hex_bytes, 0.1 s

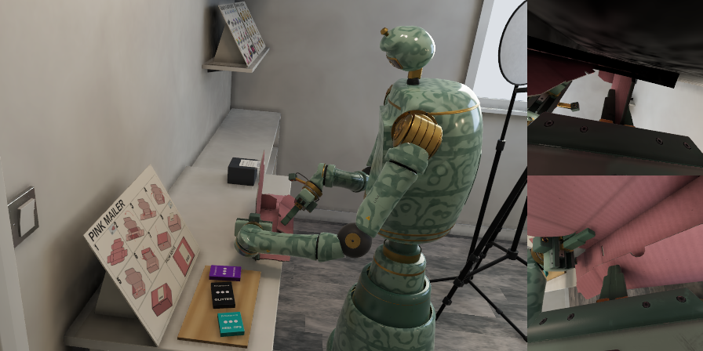R 122 715 1388, -62 68 -38, 7 53 84, 0. L 25 701 1357, 9 19 98, -100 0 9, 3. Base. Camera 1551, 3 37 93, 100 -7 0

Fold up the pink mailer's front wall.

7F77DC7998127D6817FF8800800800800800800FFF800800800
